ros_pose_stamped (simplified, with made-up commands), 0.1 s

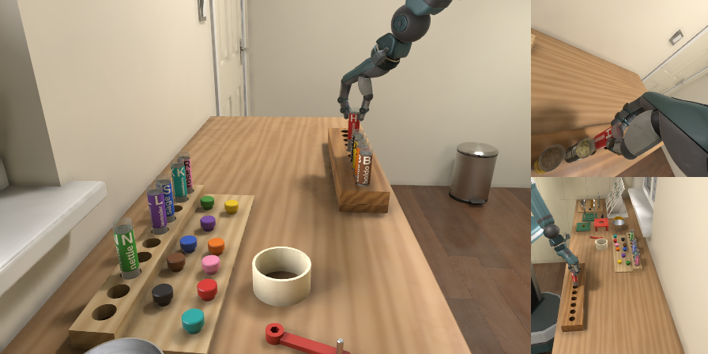R 541 -175 159, 0 0 -100, 93 -37 0, 19, tips 14 29 124, 24 63 125, 6 63 125. Base. Camera 257 750 394, 46 -80 -39, -87 -50 -1
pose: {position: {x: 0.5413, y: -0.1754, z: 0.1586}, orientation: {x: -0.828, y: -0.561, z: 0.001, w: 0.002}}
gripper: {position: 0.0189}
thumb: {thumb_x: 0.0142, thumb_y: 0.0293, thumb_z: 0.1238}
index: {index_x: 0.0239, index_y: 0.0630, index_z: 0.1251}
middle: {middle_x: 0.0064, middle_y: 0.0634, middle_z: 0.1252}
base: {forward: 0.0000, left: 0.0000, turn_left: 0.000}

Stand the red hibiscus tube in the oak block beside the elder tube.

pose: {position: {x: 0.5374, y: -0.1807, z: 0.1549}, orientation: {x: -0.830, y: -0.557, z: 0.000, w: 0.002}}
gripper: {position: 0.0045}
thumb: {thumb_x: 0.0153, thumb_y: 0.0472, thumb_z: 0.1181}
index: {index_x: 0.0223, index_y: 0.0535, index_z: 0.1221}
middle: {middle_x: 0.0056, middle_y: 0.0547, middle_z: 0.1216}
